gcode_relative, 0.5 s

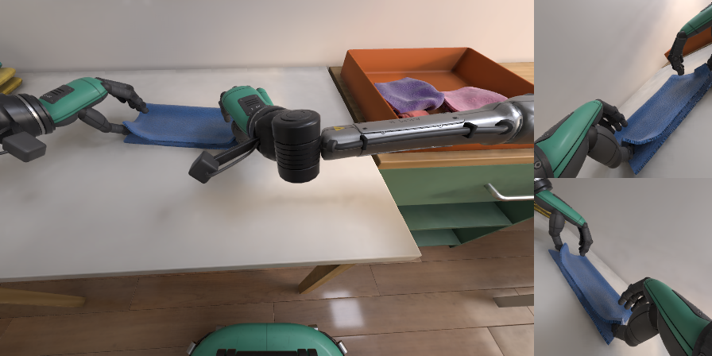R 564 66 831, 49 24 -84, 74 39 55, 32, tips 15 23 124, 21 70 125, 4 70 125, -12 71 122, -27 73 110. L 594 283 831, 48 -27 -83, -74 39 -55, 32, tips 15 -23 124, 21 -71 125, 4 -70 125, -13 -71 122, -28 -72 109. Base. Head 0 32. Camera 246 0 1086, 59 0 -80, 0 -100 0

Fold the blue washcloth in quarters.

T1 G91 G1 X-5.6 Y0.8 Z2.4 A-3.1 B6.4 C0.5 S32.4
T2 G91 G1 X-5.9 Y1.1 Z1.8 A3.6 B5.9 C0.2 S32.1
